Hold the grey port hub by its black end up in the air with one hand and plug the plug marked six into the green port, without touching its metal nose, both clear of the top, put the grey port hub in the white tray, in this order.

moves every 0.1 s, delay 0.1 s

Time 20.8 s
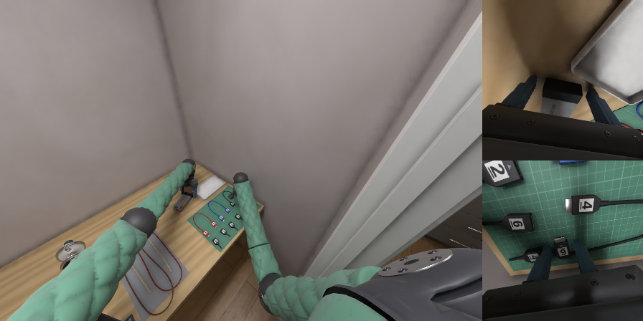C537 R504710416508599511419500558037e530682291 L412710428489595469594500466086e412624324

R500500499 L500500499500500500460
L500500499500500500460
L500499499501500500490
L500499498501500500490
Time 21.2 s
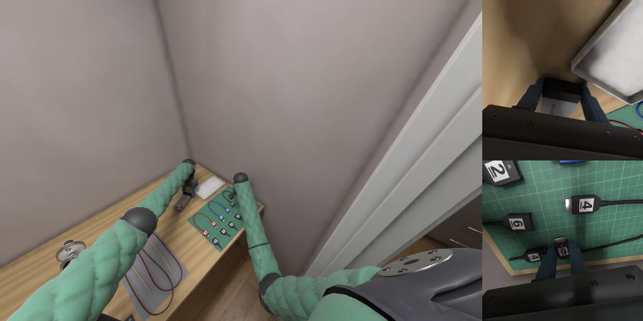C537 R504710416508599511419500558021e530682291 L412710428489595469594500466060e412624324

L500500498500500500490
L500500499
hold
hold
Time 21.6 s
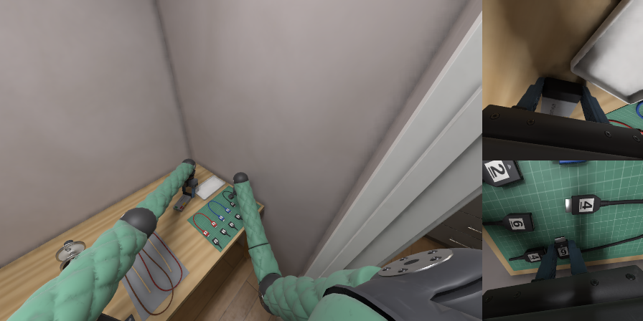C537 R504710416508599511419500558021e530682291 L412710428489595469594500466060e412624324

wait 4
L500500499
hold
hold
R500483499 L500486499
R499466498501500500500 L500472499501501500500
R496453497503499500500 L499467499500505500500
